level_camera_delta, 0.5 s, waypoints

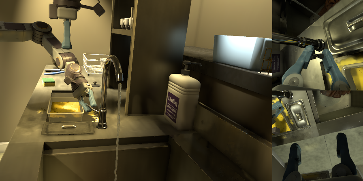R -187 48 623, 0 100 0, 29 0 -96, 72. L -149 292 809, 54 58 -61, -62 76 18, 15. Camera 1210, 2 25 97, 100 -9 0

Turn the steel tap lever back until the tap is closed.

R500500500 L511490503472475527499
